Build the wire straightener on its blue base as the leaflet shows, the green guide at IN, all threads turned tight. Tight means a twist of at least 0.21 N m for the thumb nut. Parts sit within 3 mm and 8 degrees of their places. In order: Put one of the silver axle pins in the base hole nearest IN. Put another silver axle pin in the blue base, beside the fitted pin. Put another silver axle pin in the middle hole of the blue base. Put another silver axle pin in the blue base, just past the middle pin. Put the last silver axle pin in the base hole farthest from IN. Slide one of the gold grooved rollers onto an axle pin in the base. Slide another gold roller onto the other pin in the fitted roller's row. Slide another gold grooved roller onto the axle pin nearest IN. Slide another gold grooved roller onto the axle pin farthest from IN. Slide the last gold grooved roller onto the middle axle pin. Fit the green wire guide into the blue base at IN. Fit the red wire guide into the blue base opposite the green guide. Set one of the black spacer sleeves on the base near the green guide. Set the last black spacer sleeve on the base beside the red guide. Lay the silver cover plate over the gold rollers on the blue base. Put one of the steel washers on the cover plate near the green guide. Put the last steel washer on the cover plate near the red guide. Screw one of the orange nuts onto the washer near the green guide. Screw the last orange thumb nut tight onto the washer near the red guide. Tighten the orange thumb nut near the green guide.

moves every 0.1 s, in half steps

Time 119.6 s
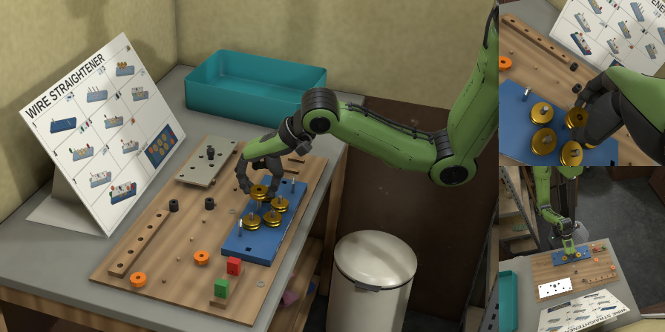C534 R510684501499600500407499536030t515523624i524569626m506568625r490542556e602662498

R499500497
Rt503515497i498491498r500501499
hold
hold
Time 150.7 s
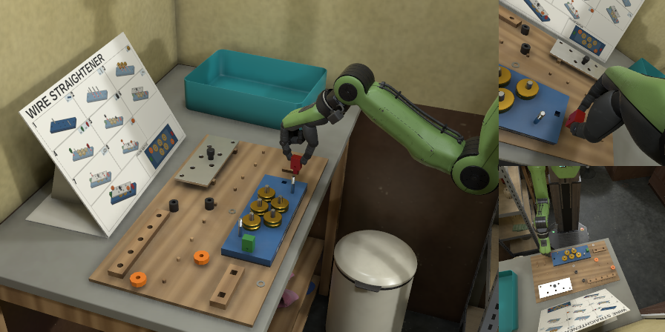C534 R530684530500600500412500547008t516530624i516562626m507545563r490543556e615662493

R453522473500484500500
R474512485500492500500
hold
hold
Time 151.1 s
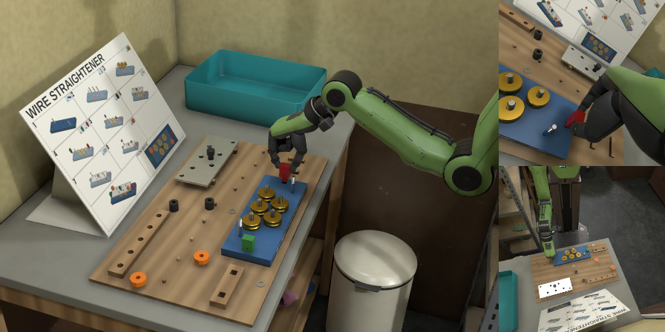C534 R525686528500600500409500542008t516530624i516562626m507545563r490543556e610661490

hold
hold
hold
R498502499502498501500
R497504501
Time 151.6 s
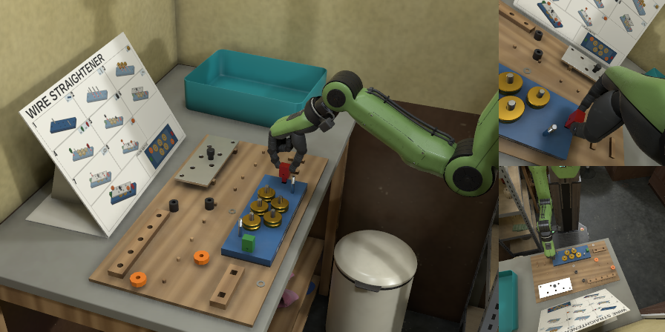C534 R525686528500600500409500541008t516530624i516562626m507545563r490543556e610661490

R499504502502498501500
R499504502
R500504500
R500504500
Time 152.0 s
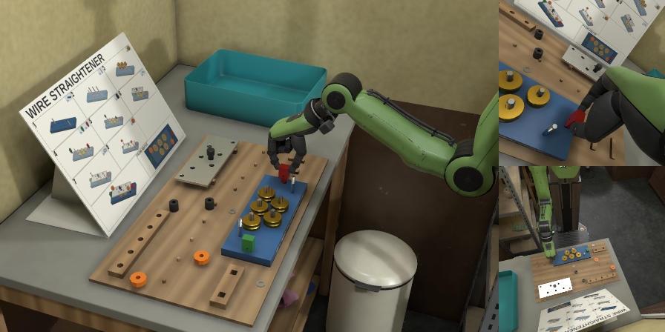C534 R525687528500600501409499541008t516530624i516562626m507545563r490543556e610661490

R500504500
hold
R500504500
R500504500
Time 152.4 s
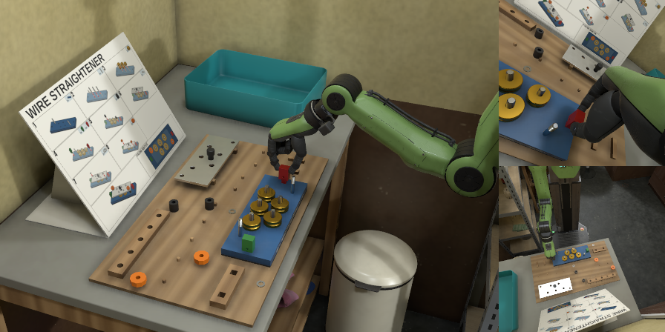C534 R525688528500600501409499541008t516530624i516562626m507545563r490543556e611661490

R500506500t500511497i501487495
R500506500
R500508500
R500508500
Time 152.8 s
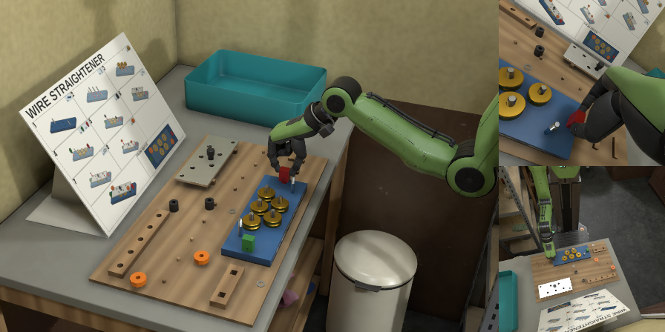C534 R525689528500600501409499541008t516530624i515562625m507545563r490543556e611662489

R500508500
R500508500
hold
hold
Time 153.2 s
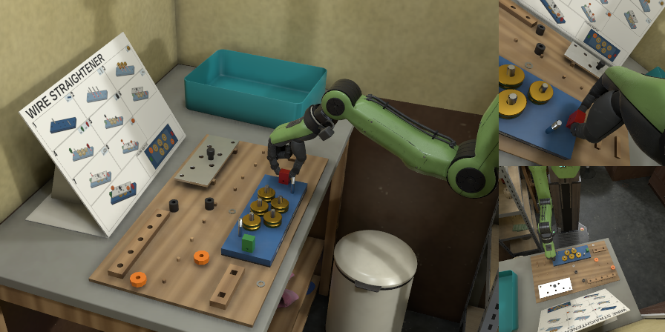C534 R525691528500600501409499541009t516529624i515562625m507545563r490543556e611662489

hold
R500498500t500506499i501494499
Rt500501500i500499500
R500496500t500499500i500501500
R499490502t500497500i500502500
R497472503t500496500i500503500
R494458509498504499500t500496500i500504500
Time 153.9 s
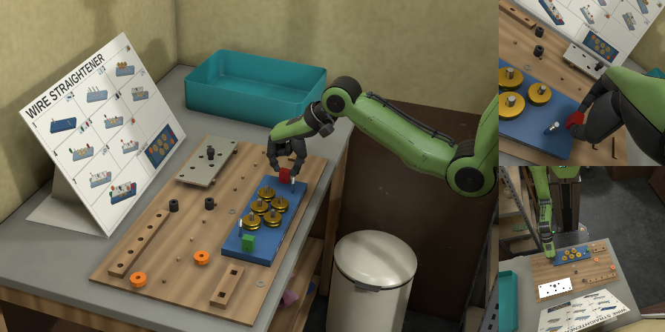C534 R525688528500600501409499541013t515526624i515564626m507545563r490543556e610661490

R481470527498508499500t500498500i500504500m500499503r500499503
R471492542498512499500i500503500m500499506r500499505
R476504534i500502500r500499505
Rm500500506r500499505
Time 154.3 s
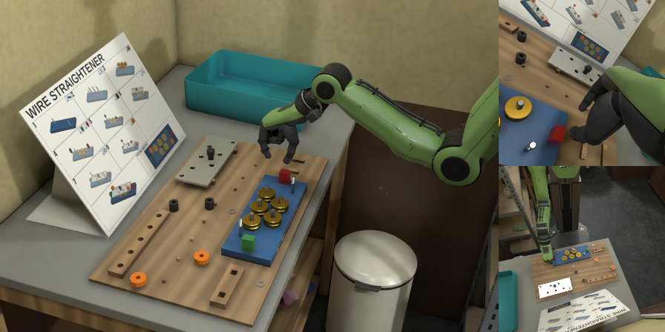C534 R520685534500600500411500546017t515524624i515569626m507544568r490542561e605659495

Ri500501500m500500502r500499504
R503498499m500500502r500499504
Rm500500502
hold
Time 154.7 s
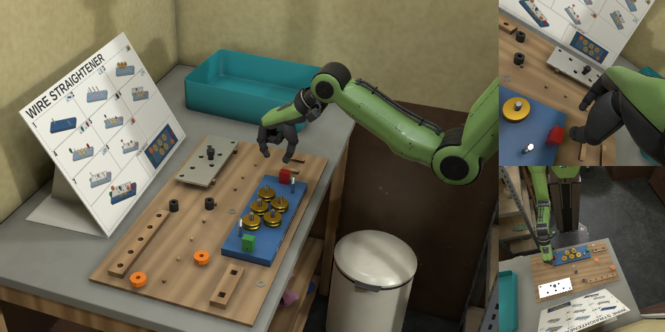C534 R520684534500600500411500546017t515524624i515570626m507543571r490541565e605659495

Rm500500502
R502502501m500500502
hold
hold
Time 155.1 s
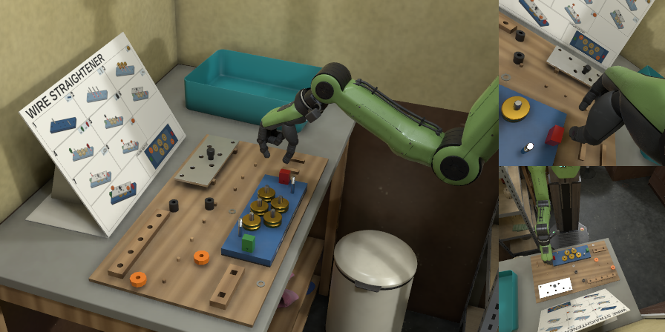C534 R520685535500600500411500546017t515524624i515570626m507543573r490541566e605659496

hold
R498500499 B500500503
B500500515
B500500533
B500500551
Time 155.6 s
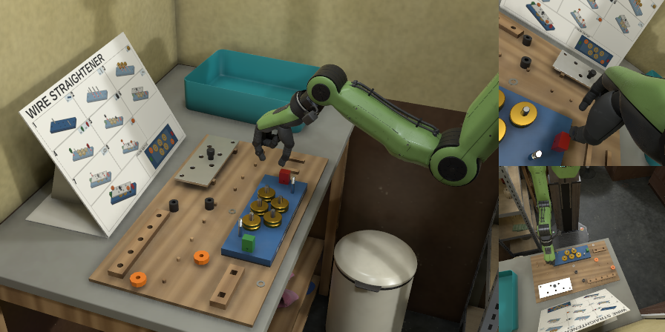C534 R516685530500600500410500543017t515524624i515570626m507543574r490541566e603659494

R497500497 B500500562
B500500569
B500500570
B500500567
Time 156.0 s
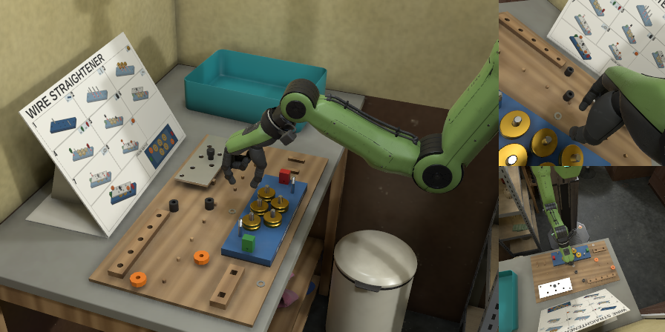C534 R500685507500600500403500525017t515524624i515570626m507543574r490541566e592659488

B500500558
B500500544
B500500527
hold
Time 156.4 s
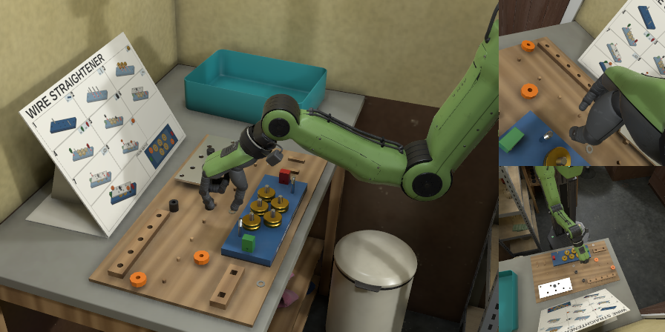C534 R492685489500600500401500512017t515524624i515570626m507543574r490541566e585659483

R501498503
hold
hold
hold
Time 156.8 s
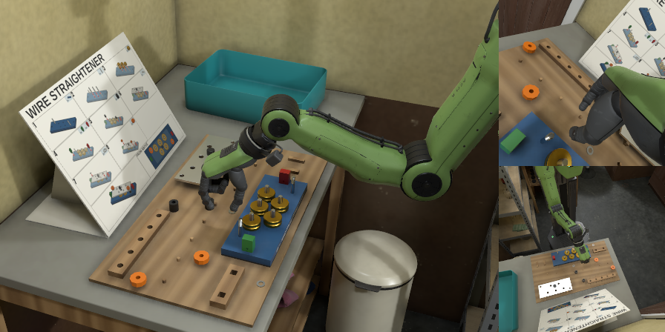C534 R492685489500600500401500511017t515524624i515570626m507543574r490541566e585659483

hold
Rt500498501i500503501m499500503
Rt499489502i501512502m499499514
Rt500476501i503523501m498515536
